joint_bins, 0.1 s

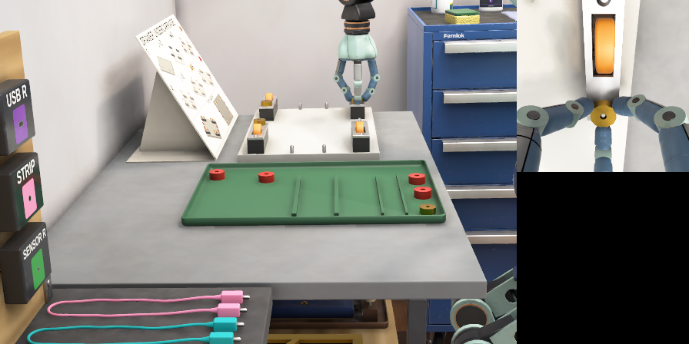R joints 33 22 105 9 44 165, 385 -257 830, 1 -1 -100, -92 40 -1, 24, tips 0 -19 146, 17 10 147, -18 11 147. Torso joints 159. Base. Camera 217 1754 1238, 19 -94 -28, -98 -19 -4

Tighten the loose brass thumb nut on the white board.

128 128 128 129 128 92 51 128 128 128 128 128 128 128 128 128 128 128 128 128
